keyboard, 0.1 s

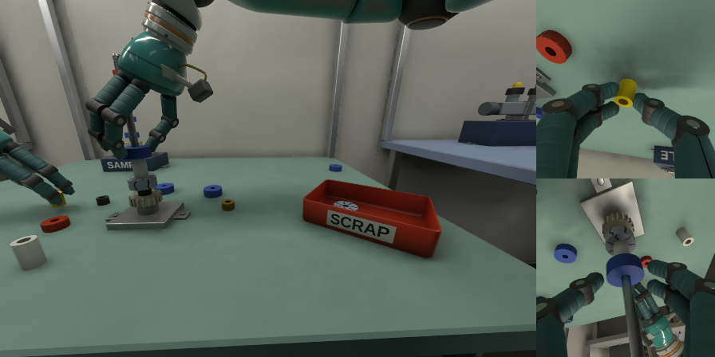R -201 38 294, -47 88 1, -22 -10 -97, 45, tips 0 -32 145, 12 31 147, -12 31 147. L -384 130 323, 35 86 37, -89 18 42, 12, tips 0 15 146, 12 -14 147, -12 -14 146. Base. Head -19 18. Camera 164, 0 30 95, 100 0 0

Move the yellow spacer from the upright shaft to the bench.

L> f2 x12
